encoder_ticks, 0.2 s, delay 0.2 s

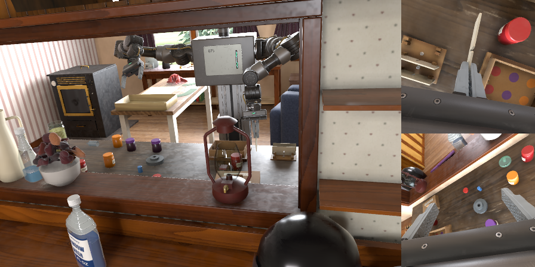R joints 42 98 -15 143 -61 -11 -20, 446 -427 391, 80 14 -58, -12 -91 -39, 110. L joints 102 23 -124 116 -63 -23 3, 523 206 119, 36 7 -93, 5 -100 -5, 2. Torso joints 868. Camera 2031 355 753, -89 -25 -37, -23 97 -10
2527,3159,1877,3671,1359,1927,1824,110,3209,2310,638,3373,1329,1783,2078,2,868

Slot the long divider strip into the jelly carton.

2525,3156,1883,3672,1355,1927,1827,110,3197,2329,655,3379,1395,1788,1839,0,868
